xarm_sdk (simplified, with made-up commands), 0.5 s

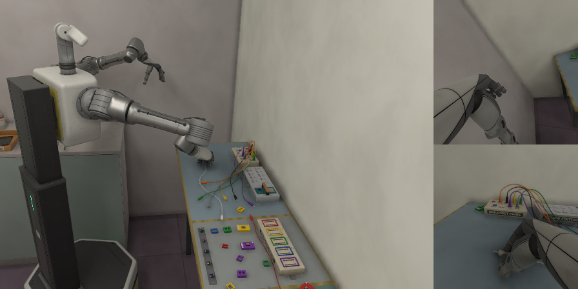R 621 -256 3, 36 37 -86, 72 -69 0, 0, tips 18 40 121, 19 61 123, 7 47 78, -11 44 69. L 636 224 334, 0 0 -100, -100 0 0, 104, tips 9 10 133, 25 -112 135, 7 -113 135, -11 -113 131. Base. Camera -528 -1481 901, 64 64 -42, 72 -69 5
right.set_servo_cartesian([621.1, -256.3, 2.5, 179.9, -30.7, 46.1])
right.set_gripper_position(0)
right.move_thumb(18.0, 40.0, 121.4)
right.move_index(19.1, 60.8, 122.6)
right.move_middle(7.1, 46.7, 78.2)
right.move_ring(-10.8, 43.8, 69.4)
left.set_servo_cartesian([636.2, 223.7, 334.3, 179.9, 0.0, -90.0])
left.set_gripper_position(850)
left.move_thumb(8.8, 9.9, 133.1)
left.move_index(24.9, -112.5, 134.8)
left.move_middle(6.5, -112.6, 135.3)
left.move_ring(-11.3, -113.2, 131.3)
base.move(0.0, 0.0, 0.0)

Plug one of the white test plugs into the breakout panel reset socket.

right.set_servo_cartesian([621.2, -256.7, 20.0, 180.0, -30.7, 46.1])
right.move_thumb(19.1, 52.0, 117.4)
right.move_index(21.3, 49.7, 117.4)
right.move_middle(7.1, 46.8, 72.0)
right.move_ring(-10.7, 44.1, 63.6)
left.set_servo_cartesian([636.5, 223.5, 334.4, 179.9, 0.0, -90.0])
base.move(0.0, -0.1, 0.0)
